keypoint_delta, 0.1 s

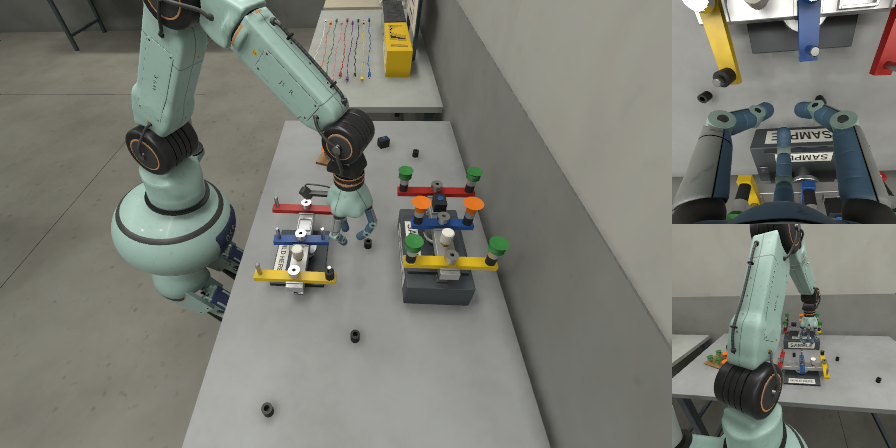R 12 581 518, 0 100 -1, 61 0 79, 29, tips 0 -22 147, 20 11 147, -20 11 147. Base. Camera 723, -2 73 69, 100 3 0

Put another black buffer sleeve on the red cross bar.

R526526542499500499504500506t500500500i500500500m499501500 B500500500
